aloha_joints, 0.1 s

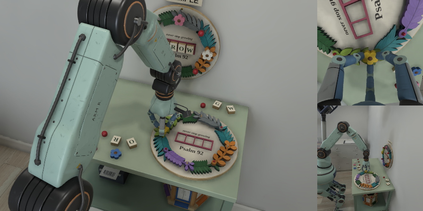R joints 12 26 109 3 35 -147, 437 -96 44, 1 0 -100, -68 73 -1, 28, tips 0 -23 145, 20 11 145, -17 10 144. Torso joints 231. Base. Camera -280 -272 812, 72 19 -67, 29 -96 4
[0.204, 0.459, 1.903, 0.059, 0.609, -2.569, 0.20, 0.000, -0.023, 0.145, 0.020, 0.011, 0.145, -0.017, 0.010, 0.144, 0.231, 0.000, 0.000, 0.000]

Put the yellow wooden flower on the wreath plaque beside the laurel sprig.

[0.204, 0.459, 1.903, 0.059, 0.609, -2.569, 0.10, 0.000, -0.020, 0.144, 0.017, 0.009, 0.144, -0.015, 0.009, 0.143, 0.231, 0.000, 0.000, 0.000]
